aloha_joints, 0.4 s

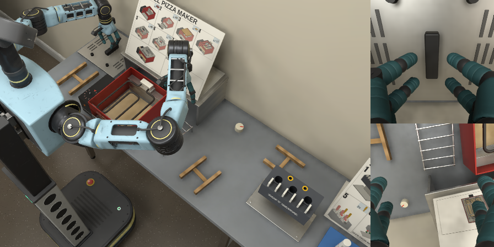R joints 116 64 -105 104 103 -96 -37, 458 -301 1152, 0 0 -100, 23 97 0, 110, tips 18 -63 131, 19 63 131, -19 63 131, -19 -63 131. L joints 71 33 -77 55 75 -82 -69, 596 279 932, 0 0 -100, -1 100 0, 35, tips 19 25 131, 19 -26 131, -19 -25 131, -19 26 131. Torso joints 791. Base. Camera -169 -866 2237, 41 35 -84, 66 -76 1
[1.231, 0.574, -1.351, 0.956, 1.316, -1.430, -1.196, 0.31, 0.019, 0.025, 0.131, 0.019, -0.026, 0.131, -0.019, -0.025, 0.131, -0.019, 0.026, 0.131, 2.027, 1.118, -1.828, 1.821, 1.794, -1.670, -0.654, 0.98, 0.018, -0.063, 0.131, 0.019, 0.063, 0.131, -0.019, 0.063, 0.131, -0.019, -0.063, 0.131, 0.791, 0.000, 0.000, 0.000]

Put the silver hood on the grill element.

[1.172, 0.533, -1.355, 0.881, 1.297, -1.359, -1.216, 0.31, 0.019, 0.025, 0.131, 0.019, -0.026, 0.131, -0.019, -0.025, 0.131, -0.019, 0.026, 0.131, 2.027, 1.118, -1.828, 1.821, 1.794, -1.670, -0.655, 0.98, 0.018, -0.063, 0.131, 0.019, 0.063, 0.131, -0.019, 0.063, 0.132, -0.019, -0.063, 0.131, 0.791, 0.000, 0.000, 0.000]
